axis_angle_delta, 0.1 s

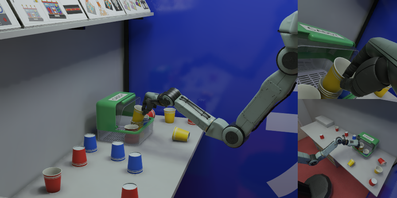R 814 -118 158, 52 -13 -84, 61 -63 48, 0, tips 20 50 148, 22 64 150, 8 54 76, -14 52 68. Base. Camera -158 1530 742, 48 -84 -26, -87 -50 1

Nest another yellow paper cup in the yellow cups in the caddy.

position: 1.2 0.2 -1.5; rotation: -0.20 0.98 0.00 9.5; thumb: 0.1 0.9 -0.3; index: 0.2 -0.9 -0.3; middle: 0.0 0.0 0.0; ring: 0.0 0.0 0.0
